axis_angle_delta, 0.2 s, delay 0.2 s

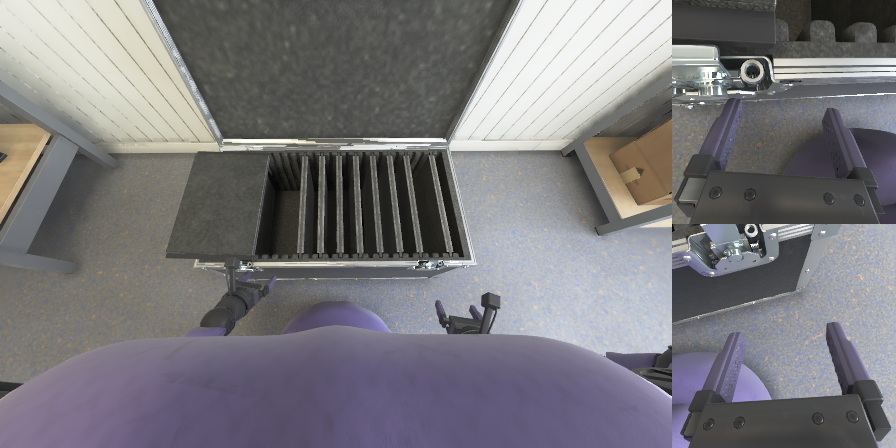R 189 -289 343, 62 -18 -76, -16 -98 10, 68. L 274 213 274, 62 -18 -76, -16 -98 10, 68. Camera 188 -1 919, 36 0 -93, -1 -100 0

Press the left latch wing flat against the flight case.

right position: 0.0 0.0 0.0
left position: 0.0 0.0 0.2; rotation: -0.83 -0.12 -0.55 0.1; gripper: 6.8
